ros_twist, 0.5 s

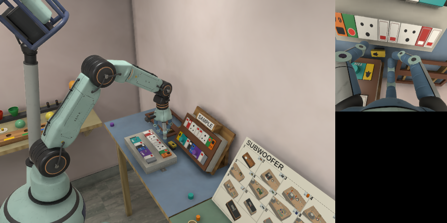R 486 158 884, 1 0 -100, 27 96 0, 39, tips 0 -62 147, 9 5 146, -9 5 147. Base. Camera 60 -991 1735, 31 80 -51, 93 -38 -2

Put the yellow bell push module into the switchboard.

twist: {linear: {x: 0.041, y: -0.004, z: -0.042}, angular: {x: 0.00, y: 0.00, z: 0.70}}
gripper: {position: 0.039}
thumb: {thumb_x: 0.000, thumb_y: 0.000, thumb_z: 0.000}
index: {index_x: 0.000, index_y: 0.000, index_z: 0.000}
middle: {middle_x: 0.000, middle_y: 0.000, middle_z: 0.000}
cmd_vel: {linear: {x: 0.000, y: 0.000}, angular: {z: 0.000}}
